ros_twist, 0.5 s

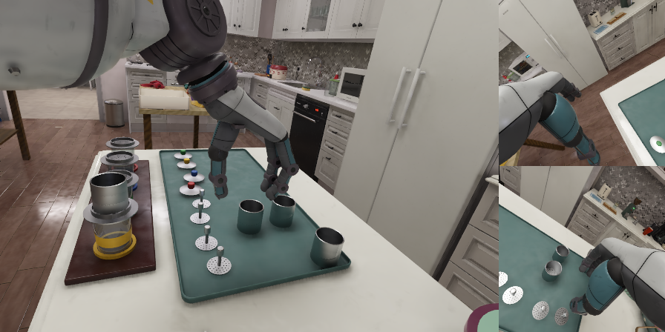R 776 -437 147, -1 0 -100, 100 -4 -1, 62, tips 21 17 153, 30 99 155, 5 99 155. L 819 189 384, 0 0 -100, -100 0 0, 119, tips 22 14 152, 30 -130 154, 6 -130 154. Camera 607 -798 353, 39 83 -39, 92 -38 11

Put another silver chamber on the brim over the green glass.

right_twist: {linear: {x: 0.210, y: -0.074, z: -0.072}, angular: {x: 0.00, y: 0.00, z: 0.00}}
right_gripper: {position: 0.062}
right_thumb: {thumb_x: 0.000, thumb_y: 0.000, thumb_z: 0.000}
right_index: {index_x: 0.000, index_y: 0.000, index_z: 0.000}
right_middle: {middle_x: 0.000, middle_y: 0.000, middle_z: 0.000}
left_twist: {linear: {x: 0.000, y: 0.000, z: 0.000}, angular: {x: 0.00, y: 0.00, z: 0.00}}
left_gripper: {position: 0.119}
left_thumb: {thumb_x: 0.000, thumb_y: 0.000, thumb_z: 0.000}
left_index: {index_x: 0.000, index_y: 0.000, index_z: 0.000}
left_middle: {middle_x: 0.000, middle_y: 0.000, middle_z: 0.000}
